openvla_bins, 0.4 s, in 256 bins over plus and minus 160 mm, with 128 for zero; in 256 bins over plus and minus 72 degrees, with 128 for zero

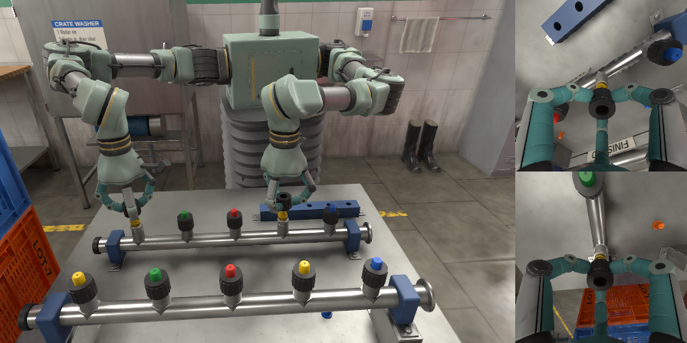R -273 88 706, 1 87 49, -56 42 -72, 29, tips 0 -24 132, 19 10 132, -20 11 132. L 56 74 720, 2 87 49, 100 -2 0, 29, tips 0 23 131, 19 -10 132, -20 -10 131. Base. Camera 549, -1 -87 -49

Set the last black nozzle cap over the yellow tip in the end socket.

128 144 138 128 128 128 26 128 128 128 128 128 128 128 128 128 128 145 138 128 128 128 25 128 128 128 128 128 128 128 128 128 128 128 128
